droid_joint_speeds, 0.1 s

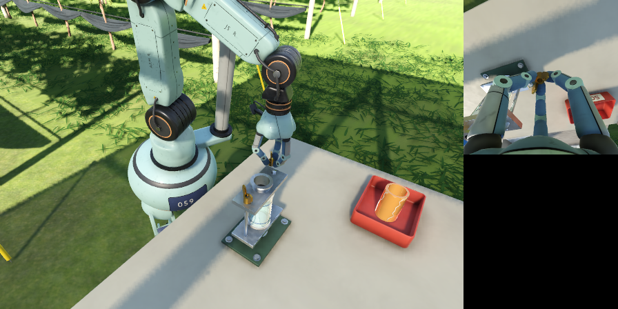R joints -36 -11 125 -8 56 -26, 255 175 130, 1 1 -100, 41 91 1, 11, tips 0 -16 147, 11 7 147, -10 6 146. Torso joints 143. Camera 705 -198 581, -70 39 -60, 49 87 0

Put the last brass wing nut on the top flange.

[0.20, -0.18, -0.54, 0.08, 0.67, -0.14, 1.00, 0.000, 0.000, 0.000, 0.000, 0.000, 0.000, 0.001, -0.010, -0.001, 0.000]
